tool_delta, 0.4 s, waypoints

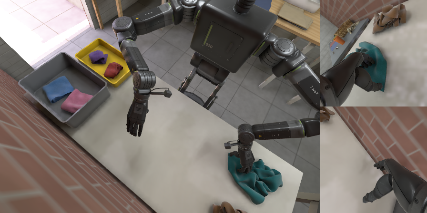R -37 689 237, 0 100 0, -24 0 -97, 96, tips 15 -12 123, 21 105 124, 4 106 125, -12 107 121, -28 104 102. L 480 872 82, 2 100 -5, -35 5 93, 68, tips 15 -5 125, 21 -89 125, 4 -88 125, -12 -88 121, -27 -89 109. Base. Camera 892, 6 90 42, 100 -7 0

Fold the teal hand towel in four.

R500500500t500500501i500500500m500500500l500500500 L499497506498500500451t502462493i499521498m500513499r499509501l500507500 B500500500
